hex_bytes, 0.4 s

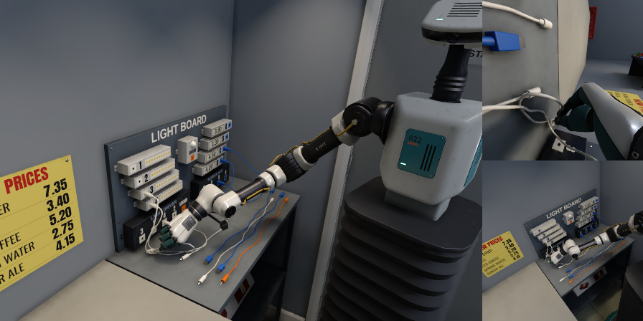R -211 656 843, -74 67 9, -13 0 -99, 0, tips 15 40 126, 16 54 126, 6 44 71, -10 40 63, -21 39 56. Base. Camera 701, 2 38 93, 100 -6 0

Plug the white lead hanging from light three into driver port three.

87F8BA73974880275EFFF8038107F88008008008008017D08017FF7DC7F97FD7EB800800800
